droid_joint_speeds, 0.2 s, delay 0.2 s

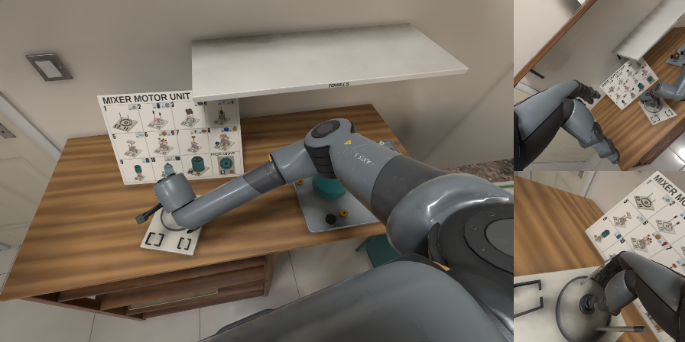R joints 63 23 -95 89 23 -59 92, 529 101 950, -2 1 -100, 97 25 -1, 29, tips 17 24 124, 26 70 124, 6 70 125, -13 40 67. L joints 15 89 44 124 110 -103 25, 388 328 1487, 0 1 -100, -94 35 0, 96, tips 17 13 122, 29 -106 123, 6 -107 125, -18 -107 121. Torso joints 842. Base. Head -20 54. Camera 118 -25 1588, 56 -20 -80, -34 -94 0

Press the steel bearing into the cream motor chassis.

[0.01, 0.02, 0.01, 0.04, 0.01, -0.02, -0.01, 0.69, 0.000, 0.000, 0.000, 0.000, 0.000, 0.000, 0.000, 0.000, 0.000, 0.000, 0.000, 0.000, 0.00, 0.00, 0.01, 0.01, 0.00, 0.00, 0.00, 0.00, 0.000, 0.000, 0.000, 0.000, 0.000, 0.000, 0.000, 0.000, 0.000, 0.000, 0.000, 0.000, 0.000, 0.000, 0.000, 0.00, 0.00, 0.00]
